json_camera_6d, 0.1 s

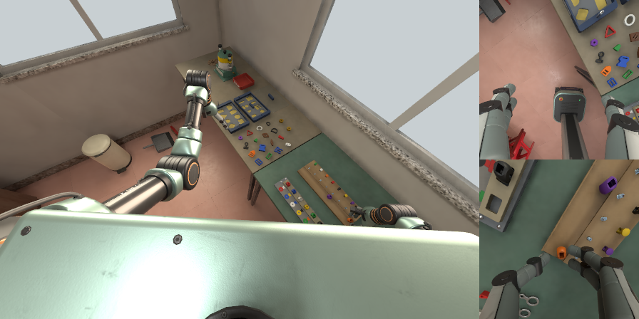R 533 283 748, 2 42 91, 40 -84 38, 27, tips 0 -23 145, 12 21 147, -12 21 146. L -137 -156 751, 0 47 88, 100 4 -2, 126, tips 0 75 145, 12 -74 147, -12 -74 147. Base. Camera 853, 0 -47 -88
{"right": {"position": [0.533, 0.283, 0.748], "rotation": [-0.918, -0.349, 0.186, 0.395, -0.836, 0.381], "gripper": 0.027, "thumb": [0.000, -0.023, 0.145], "index": [0.012, 0.021, 0.147], "middle": [-0.012, 0.021, 0.146]}, "left": {"position": [-0.137, -0.156, 0.751], "rotation": [0.051, -0.882, 0.468, 0.999, 0.045, -0.024], "gripper": 0.126, "thumb": [0.000, 0.075, 0.145], "index": [0.012, -0.074, 0.147], "middle": [-0.012, -0.074, 0.147]}, "base": [0.000, 0.000, 0.000]}

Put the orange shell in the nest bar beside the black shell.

{"right": {"position": [0.541, 0.284, 0.751], "rotation": [-0.921, -0.347, 0.180, 0.390, -0.838, 0.383], "gripper": 0.027, "thumb": [0.000, -0.022, 0.145], "index": [0.012, 0.021, 0.147], "middle": [-0.012, 0.021, 0.146]}, "left": {"position": [-0.138, -0.156, 0.751], "rotation": [0.051, -0.883, 0.467, 0.999, 0.044, -0.025], "gripper": 0.126, "thumb": [0.000, 0.075, 0.145], "index": [0.012, -0.074, 0.147], "middle": [-0.012, -0.074, 0.147]}, "base": [0.000, 0.000, 0.000]}
